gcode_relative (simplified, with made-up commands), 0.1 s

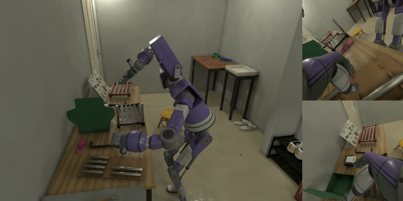R 477 -238 422, 74 26 -62, 4 -93 -35, 96, tips 15 -12 123, 21 106 124, 4 106 125, -13 107 122. L 471 266 100, 9 -2 -100, 24 97 0, 30, tips 15 -24 125, 21 -69 125, 4 -69 125, -13 -69 122. Base. Camera 407 1248 955, -11 -89 -43, -99 13 -1

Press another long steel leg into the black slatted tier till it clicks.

T2 G91 G1 X1.4 Y11.1 Z-9.7 A0.1 B1.5 C0.3 S30.2
